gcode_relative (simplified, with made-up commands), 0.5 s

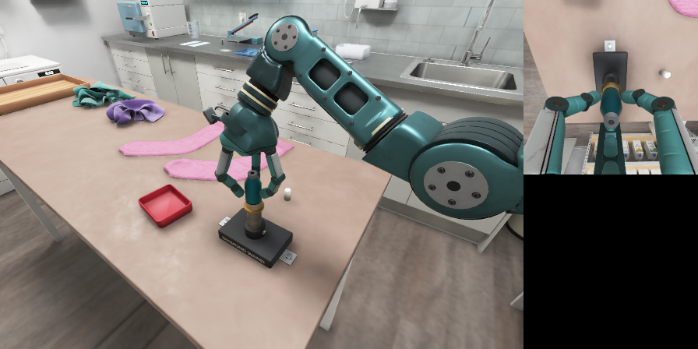R 649 -87 155, -1 0 -100, -59 -81 1, 37, tips 0 -27 152, 24 14 152, -22 13 151. Base. Camera 442 226 460, 41 -69 -60, -86 -50 -2

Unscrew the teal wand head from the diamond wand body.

G91 G1 X0.1 Y-0.2 Z-0.2 A0.1 B-0.2 C-48.3 S39.8
M100 (thumb) 0.0 -0.9 0.0
M100 (index) 1.5 0.9 0.5
M100 (middle) -1.4 0.8 0.9
